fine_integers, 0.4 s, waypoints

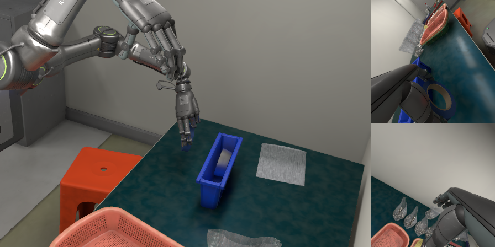R 706 21 735, 0 0 -100, 100 0 0, 114, tips 18 -13 147, 25 124 148, 5 125 149, -15 125 145, -33 123 122. L 482 689 131, 23 14 -96, -50 86 0, 103, tips 19 3 148, 28 -118 149, 8 -117 149, -12 -51 68, -26 -49 61. Camera 1217 -812 1170, -38 77 -51, 87 49 8
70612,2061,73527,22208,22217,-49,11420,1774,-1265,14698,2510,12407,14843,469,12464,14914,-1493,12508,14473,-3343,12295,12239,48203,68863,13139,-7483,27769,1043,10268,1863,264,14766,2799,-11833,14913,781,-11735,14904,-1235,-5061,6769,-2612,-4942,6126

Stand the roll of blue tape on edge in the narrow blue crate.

70637,2130,73516,22206,22223,-24,11420,1774,-1264,14699,2510,12407,14843,469,12463,14914,-1494,12507,14473,-3343,12294,12240,54821,64297,21275,-5772,28047,784,8779,1766,-1038,14866,2697,-11104,15060,763,-11151,14898,-1241,-5116,6682,-2564,-4943,6106
